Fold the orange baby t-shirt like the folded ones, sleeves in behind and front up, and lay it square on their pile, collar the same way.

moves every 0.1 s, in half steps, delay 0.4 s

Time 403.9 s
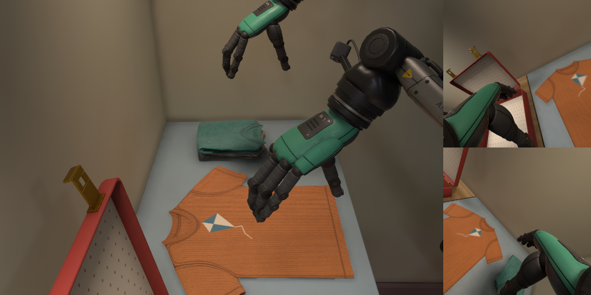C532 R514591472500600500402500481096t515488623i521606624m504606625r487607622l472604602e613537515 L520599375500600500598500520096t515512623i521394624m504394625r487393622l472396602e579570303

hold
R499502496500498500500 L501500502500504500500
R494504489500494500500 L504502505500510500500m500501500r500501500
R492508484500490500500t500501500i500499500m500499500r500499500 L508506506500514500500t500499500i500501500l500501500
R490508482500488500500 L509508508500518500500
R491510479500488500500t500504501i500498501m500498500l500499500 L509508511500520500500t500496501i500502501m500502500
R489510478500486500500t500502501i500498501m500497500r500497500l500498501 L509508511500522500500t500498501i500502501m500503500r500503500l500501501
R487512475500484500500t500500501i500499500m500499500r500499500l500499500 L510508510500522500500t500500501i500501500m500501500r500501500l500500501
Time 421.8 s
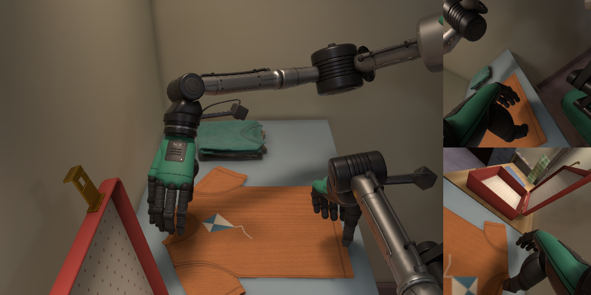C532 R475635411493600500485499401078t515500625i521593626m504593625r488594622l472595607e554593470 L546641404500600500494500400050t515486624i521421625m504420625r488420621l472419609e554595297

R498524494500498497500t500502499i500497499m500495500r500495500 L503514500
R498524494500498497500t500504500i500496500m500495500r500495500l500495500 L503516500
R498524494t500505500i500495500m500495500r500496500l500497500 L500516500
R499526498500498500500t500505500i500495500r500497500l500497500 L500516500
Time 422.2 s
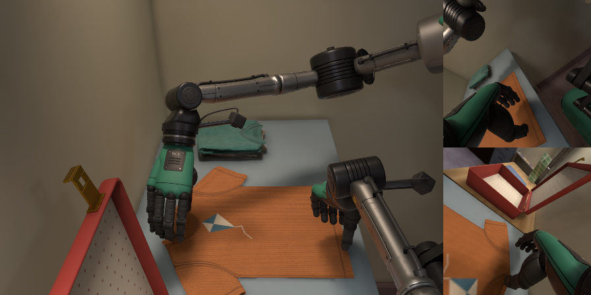C532 R475639410493600500486499401067t515506625i521588626m504588625r488588622l472590609e554594468 L546643404500600500494500400050t515486624i521421625m504420625r488420621l472419609e555596297

R500526500t500502500i500499500m500499500l500499500 L500516500
R500524500t500509500i500496500m500497500 L500516500e498500501
R500522500502500499500t500501500i500499500m500499500 L500516500
R500520500500500497500t500505500i500496500m500498500 L500514500
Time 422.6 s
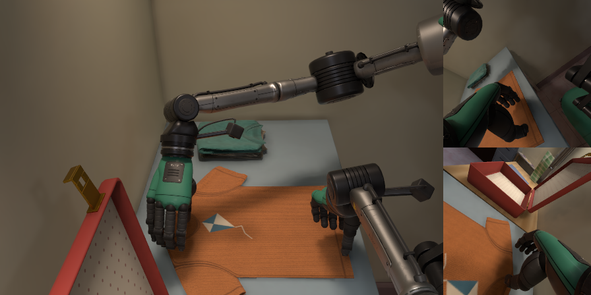C532 R474644409495600500488500401059t515510624i521584625m504582625r488582622l473584609e553595465 L546646404500600500494500400050t515486624i521421625m504420625r488420621l472419609e555598297

R500516500t500498500i501500500m500501500 L500514500
R500514500 L500512500
R500512500i500501500 L502510499
R500512500 L502510499
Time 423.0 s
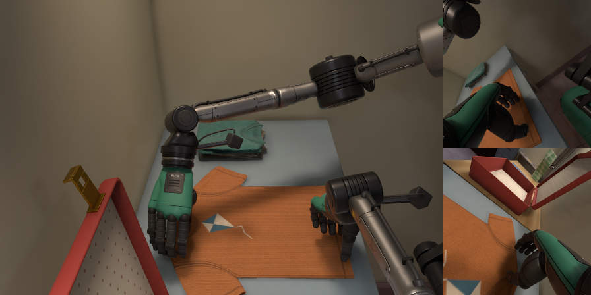C532 R474649409495600501489500401049t515516624i520580625m504579625r488581622l473582609e553597463 L546650404500600500494500400050t515486624i521421625m504420625r488420621l472419609e555598297

L500506500
hold
hold
hold
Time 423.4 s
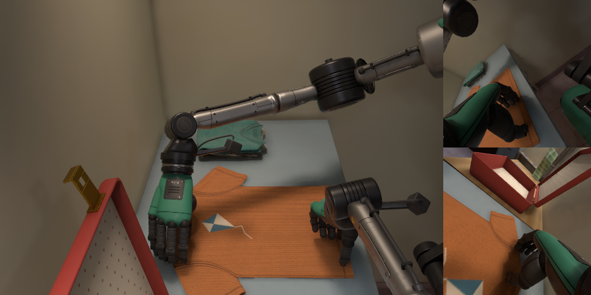C532 R474653409496600500489500401050t515515624i521579625m504580625r488581622l473582609e553598462 L546653404500600500494500400050t515486624i521421625m504420625r488420621l472419609e556599297

R500504500 L500504500
R500508500 L500508500i500499500
R502508499
hold
hold
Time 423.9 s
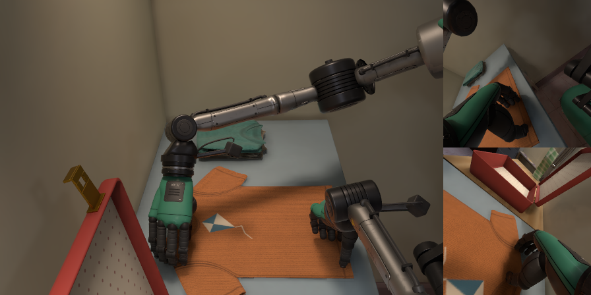C532 R474654409496600500488500401051t515514624i521579625m504580625r488581622l473582609e553598461 L546653404500600500494500400050t515486624i521421625m504420625r488420621l472419609e556599298

hold
Rt501503500i500499500m500499500r500495500l500495500 Lt500497500i500501500r500505500l500505500
Rt501510499i500495500m500498500r500493500l500494500 Lt500491499i500505500m500502500r500507500l500506500
Rt501517498i500492499m500496499 Lt501485498i500508499m500504499
Rt501517497i500491499m500495499r500497500l500497500 Lt501484498i500508499m500505499l500502500
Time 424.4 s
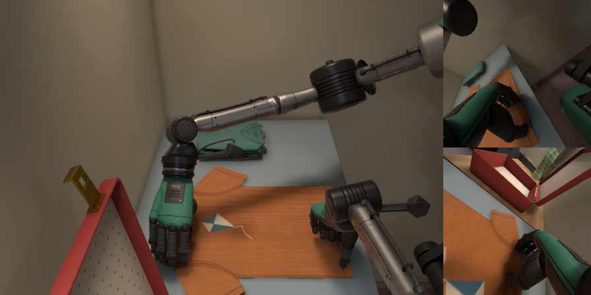C532 R474654408496600500488500401051t515514624i521579625m504580625r488581622l473582609e553598461 L546653404500600500494500400050t515486624i521421625m504421625r488420621l472419609e556600298

Rt501514497i500491499m500494499r500496500l500496500 Lt501486498i500509499m500506500r500503500l500503500
Rt500506499m500495500r500495500l500494500 Lt500493499r500505500l500505500
R500502503t500500501i500497500m500496500r500495500l500495500 Lt500498500m500504500r500506500l500505500
Rt500497502r500495500l500495500 L500502497t500502501m500503500r500505500l500505500
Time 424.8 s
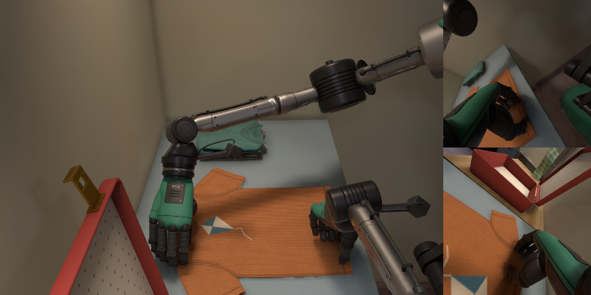C532 R474654408496600500488500401035t515525623i521574625m504577625r488574622l473577609e553598461 L546654404500600501494501400036t515476623i521426625m504423624r488426621l472424609e556600298

Rt500496502m500498501 Lt500503501l500503500
Rr500497500l500497500 Lt500505502i500499501m500500501r500499500l500499500
Rm500498500r500497500l500497500 Lt499507502i500498501m500500501r500497500l500497500
Ri500499501 Lt499507502i500498501m500501501
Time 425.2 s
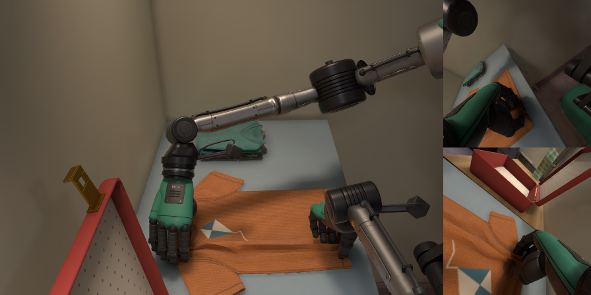C532 R474654408496600500488500401022t516533622i521567624m504570624r488569622l472570609e553598461 L546654404500600501494501400021t516467622i521433624m504429624r488432621l472430609e556600298

Rt499500500i500498501l500498500 Lt500503501i500500501m500502501r500501500l500501500
Rt500504499i500496500m500498500r500499500 Lt500498500m500501500r500505500l500505500
Rt500506499i500495499m500497500r500498500l500499500 Lt501491498i500503499m500502499
Rt500503499i500497499l500499500 Lt501489498i500505499m500502499r500504500l500504500
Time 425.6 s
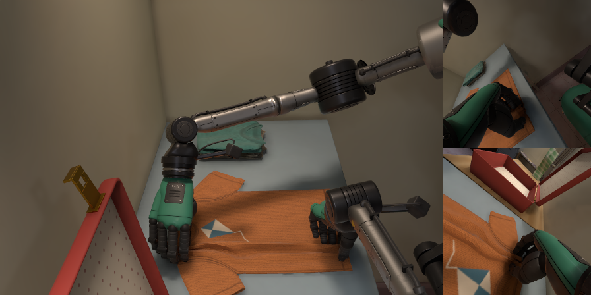C532 R474654408496600500488500401022t516531623i521567624m504569625r488564622l472566609e553598461 L546654404500600501494501400025t515472624i521433625m504430625r488431621l472429609e556600297

Rt500502500i500498500m500498500r499498500l500498500 Lt501491498
Rt500503500i500497500m500498500 Lt501490497i500505499m500503500
Rt500506498i500496499m500497499r500499500 Lt501490496i500506498m500504499r500502500l500502500
Rt501512496i500492498m500495499r500498500l500498500 Lt501490496i500507498m500504499
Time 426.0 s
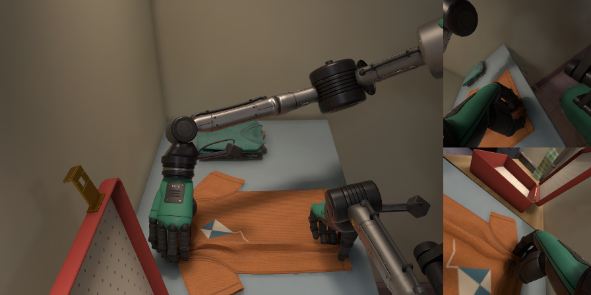C532 R474654408496600500488500401015t516535623i521563624m504566625r488562622l472565609e553598461 L546654404500600501494501400019t515468623i521434625m504433625r488435621l472433609e556600298

Rt501514495i500492498m500495499r500498500 Lt501489496i500508498m500504499r500502500l500502500
Rt501515494i500491497m500495498 Lt502486494i499510497m500505499
Rt502516493i499490496m500494498r500498500l500498500 Lt502484493i499511497m500505499r500502500l500501500
Rt502517492i499489496 Lt502482492i499513496m500505499l500502500
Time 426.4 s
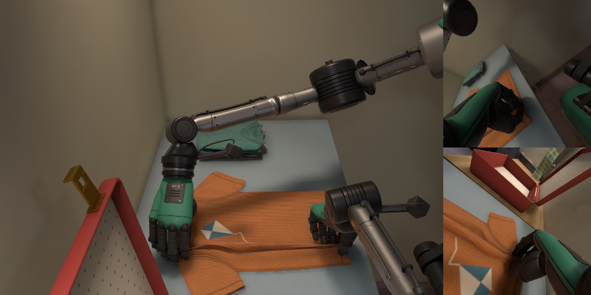C532 R474654409496600500488500401009t516538622i521560624m504563624r487561622l472563609e553598461 L546654404500600501494501400005t516457620i521439624m504436624r488438622l472436609e556600298

Rt502518492i499488496m500494499r500498500l500498500 Lt502481491i500514495m500506498r500502500l500502500
Rt502519491i500487495m500494498r500498500l501498500 Lr500503500l500503500
Rt503520490i500486495m500493497r500498500 Lt502480490i499515495m500506498
Rt503521490i500485495r500498500l500498500 Lt502480490
Lm501506498
